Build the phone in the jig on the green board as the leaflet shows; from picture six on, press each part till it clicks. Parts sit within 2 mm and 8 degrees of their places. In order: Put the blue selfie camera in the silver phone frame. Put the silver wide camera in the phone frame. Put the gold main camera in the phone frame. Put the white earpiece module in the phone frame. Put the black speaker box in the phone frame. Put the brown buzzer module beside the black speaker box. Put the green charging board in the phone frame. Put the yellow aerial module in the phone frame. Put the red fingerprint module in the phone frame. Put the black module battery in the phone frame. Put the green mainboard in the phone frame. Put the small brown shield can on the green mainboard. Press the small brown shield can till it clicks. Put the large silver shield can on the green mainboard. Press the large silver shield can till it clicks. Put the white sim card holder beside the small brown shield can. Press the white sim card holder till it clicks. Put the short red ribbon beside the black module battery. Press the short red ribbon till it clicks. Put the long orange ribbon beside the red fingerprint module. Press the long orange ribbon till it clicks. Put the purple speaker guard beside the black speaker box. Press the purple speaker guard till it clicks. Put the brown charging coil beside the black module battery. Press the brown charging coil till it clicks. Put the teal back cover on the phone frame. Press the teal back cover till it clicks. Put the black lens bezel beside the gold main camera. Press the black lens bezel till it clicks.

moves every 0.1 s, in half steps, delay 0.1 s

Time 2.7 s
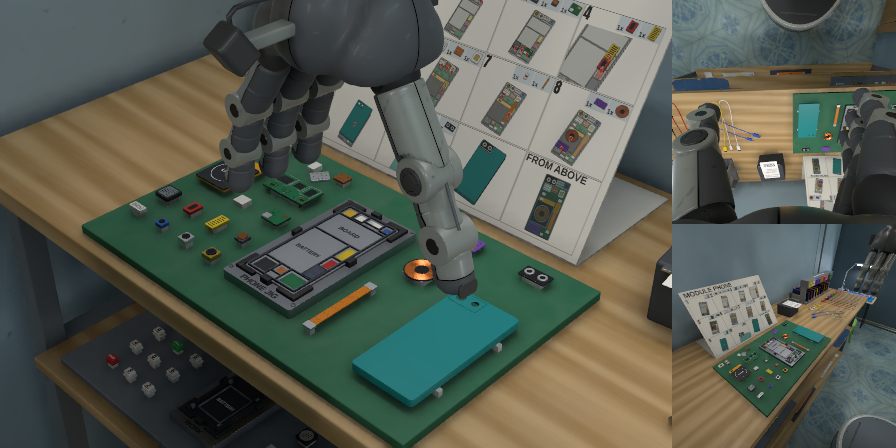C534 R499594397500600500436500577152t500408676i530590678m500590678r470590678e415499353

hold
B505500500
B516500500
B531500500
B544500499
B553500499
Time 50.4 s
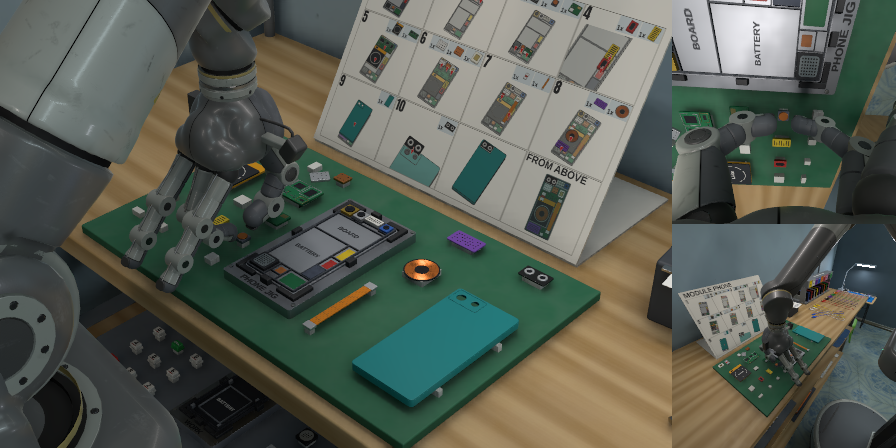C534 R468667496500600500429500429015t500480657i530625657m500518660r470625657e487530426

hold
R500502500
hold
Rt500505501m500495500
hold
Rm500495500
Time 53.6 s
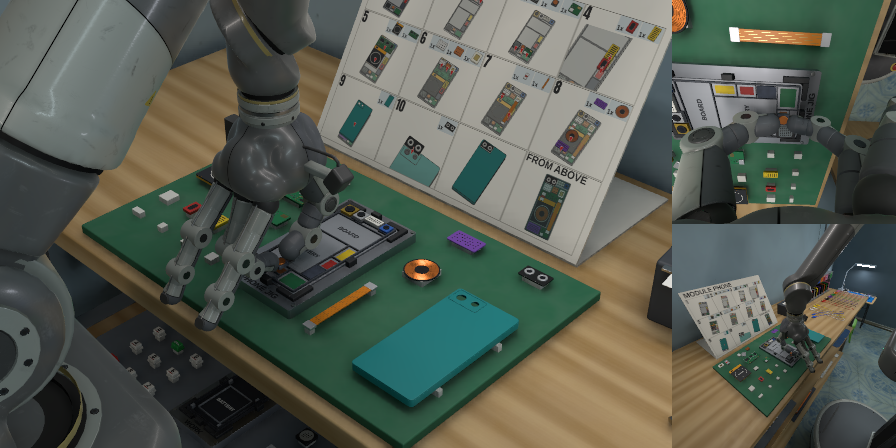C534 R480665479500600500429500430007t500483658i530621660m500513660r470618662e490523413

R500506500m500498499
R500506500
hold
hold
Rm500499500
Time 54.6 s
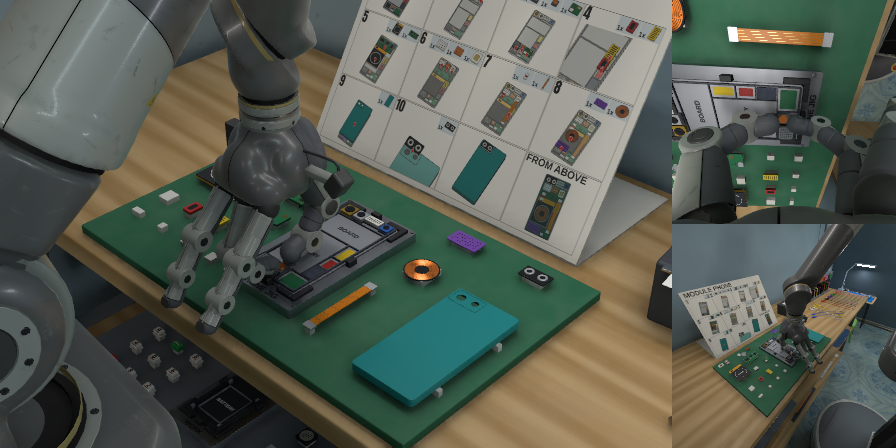C534 R480666479500600500429500430009t500482658i530621660m500514660r470618662e490523413

R500498500m500502500
R500486502
R500476510t500497500i500501499m500505500r500501499
R496476532t500494500i500502498m500507500r500504497
R495482556t500495500i500503497r500505496
R493492578i500504496r500505497
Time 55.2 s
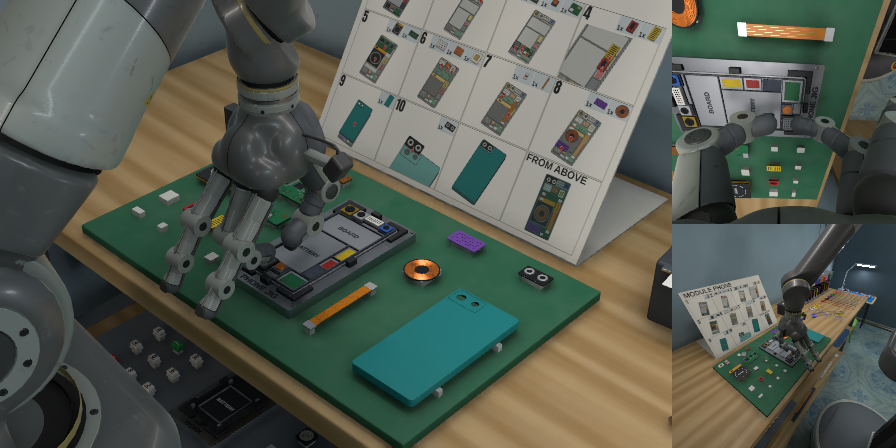C534 R480662482500600500429500430017t500479658i530620661m500519660r470619661e490523413

R493498586i500505496r500503498
R493502580
R493504566502498500500
R495510546
R498514528r500500499
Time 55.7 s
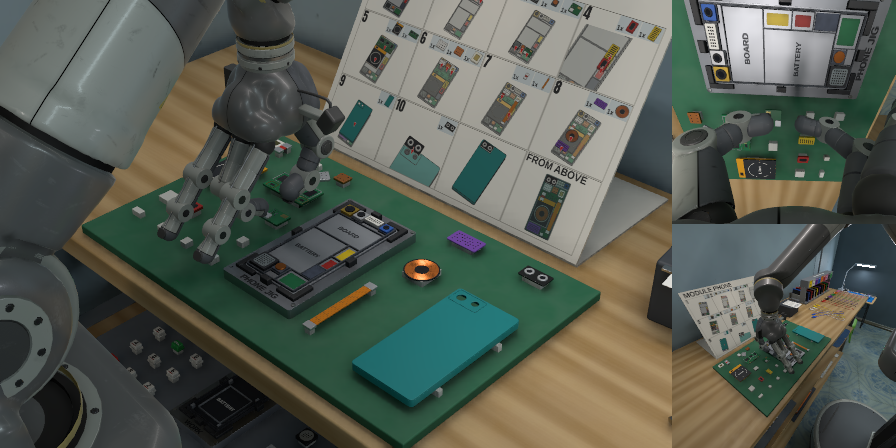C534 R478661503500600499429499430023t500476658i530624657m500522660r470624657e490531426

R500510514
Rr500501499
hold
hold
R500510500500502500500
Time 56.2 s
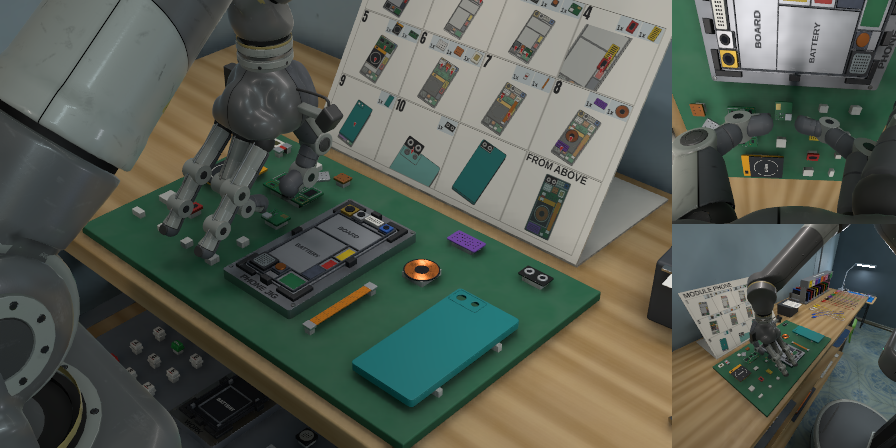C534 R478663507500600500429500429023t500476658i530625657m500522660r470625656e490534429

R498520500
R498522500
R500516500
R500510498
R500506498
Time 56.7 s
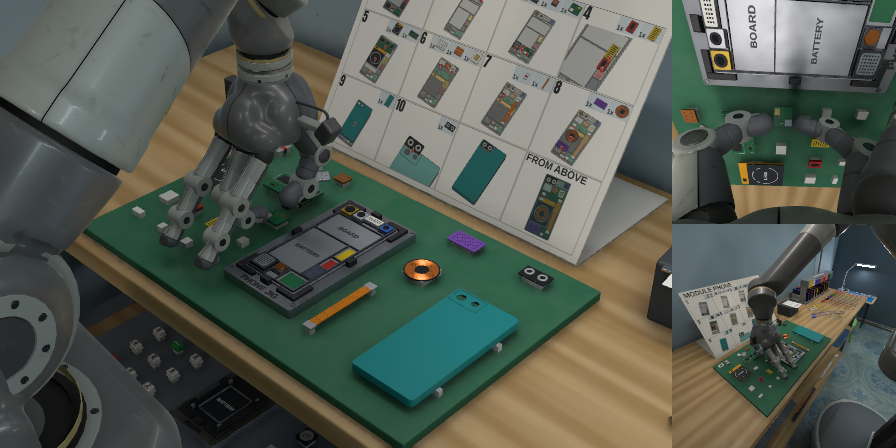C534 R477667507500600500429500430023t500476658i530625657m500522660r470625657e491536431

R500504500
hold
hold
Rt500504500m500496500
Rt500505500m500495500
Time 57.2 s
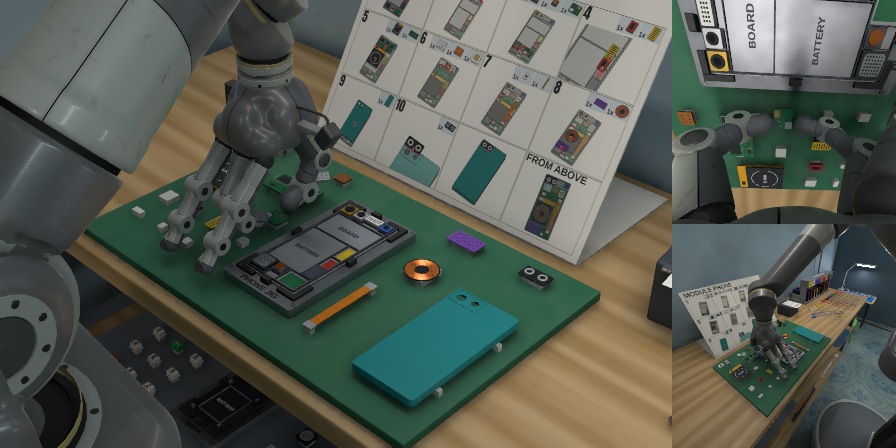C534 R477668507500600500429500430023t500476658i530625657m500522660r470625657e491537431

hold
Rt500504500m500495500
Rt500499499i500499501m500499499r500499501
Ri500497502m500499499r500497503
Ri500497503r500495504
Rt500501500i500496503m500498500r500495504
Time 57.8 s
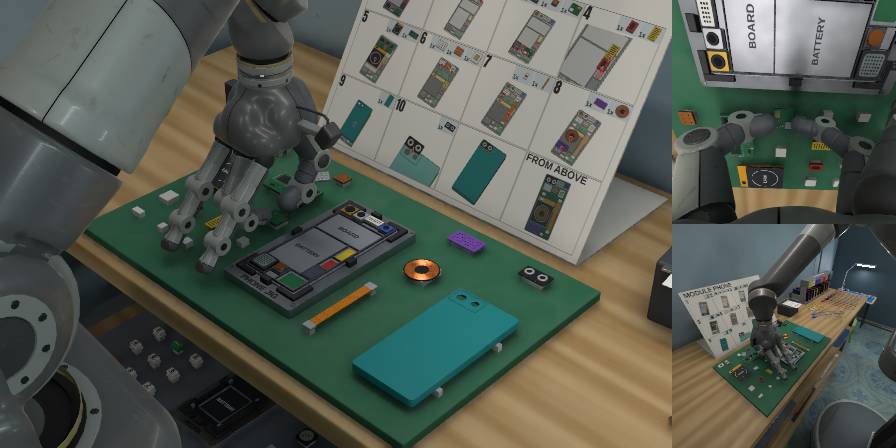C534 R477668507500600500429500430016t500478658i530623659m500518659r470623658e491537431

Ri500496503
Ri500498501r500498501
Rr500499501
R502498500r500499501
R502488498t500501499i500505496
R502478494t500502499
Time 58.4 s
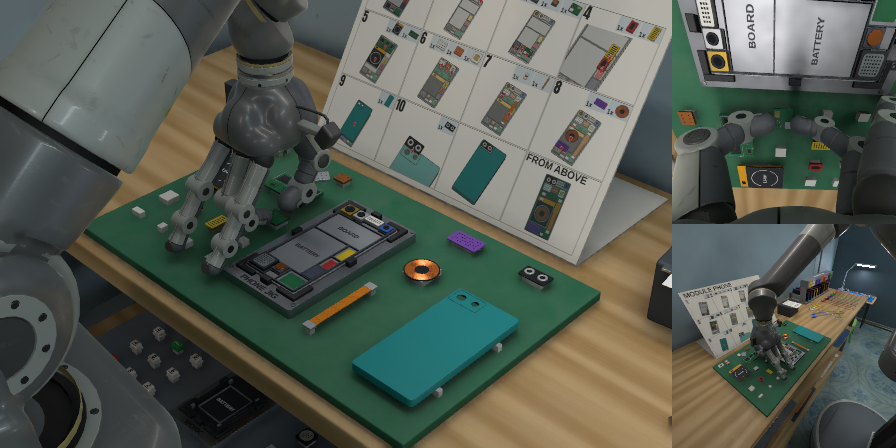C534 R477668507500600500429500430015t500478658i530616665m500517660r470619662e491537431

R504472476
R507474452
R511484428
R515492412
R517498410
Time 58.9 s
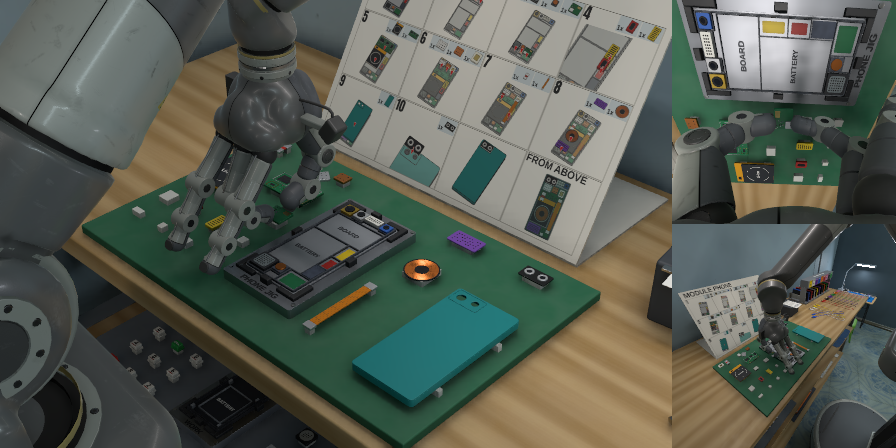C534 R479662497500600500429500430015t500479658i530619662m500518660r470618662e490529422

R515500416e505472444
R511504430
R509508444
R506512466
R504514484
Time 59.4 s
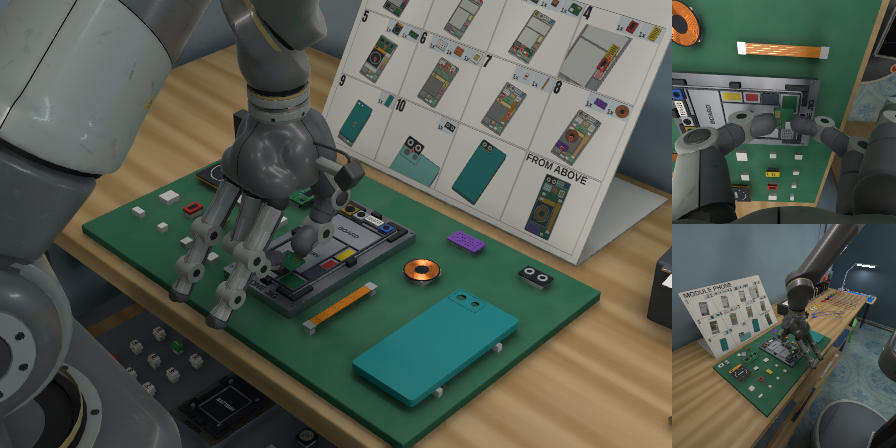C534 R483663476500600501429501430015t500479658i530619662m500518660r470618663e491521409

R502512494
hold
hold
hold
hold
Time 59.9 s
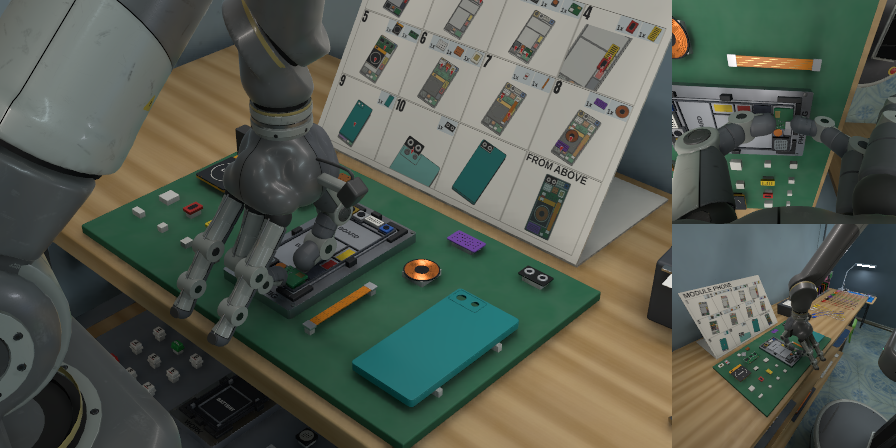C534 R483665474500600500429500430015t500479658i530619662m500518660r470618663e491522409

R502502502
hold
R500504500
hold
R500502500
R500502500
